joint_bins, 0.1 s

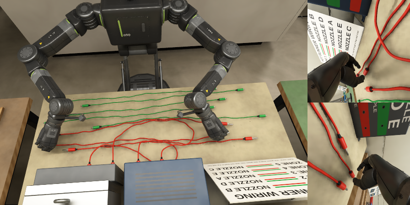R joints 81 53 -83 89 28 -78 30, 604 -427 38, 0 -67 -74, 100 0 0, 14, tips 15 26 124, 15 68 125, 7 44 74, -10 40 66, -21 39 59. L joints 78 44 -76 88 24 -90 32, 607 371 39, -6 67 -74, -100 -8 0, 13, tips 15 -27 124, 15 -67 125, 6 -43 74, -10 -40 66, -21 -39 60. Torso joints 245. Base. Camera 881 63 887, -47 1 -88, 6 100 -2

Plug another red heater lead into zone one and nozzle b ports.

126 127 127 126 124 129 130 39 128 128 128 128 128 128 128 128 128 128 128 128 128 128 128 126 126 127 125 125 127 130 36 128 128 128 128 128 128 128 128 128 128 128 128 128 128 128 128 128 128 128
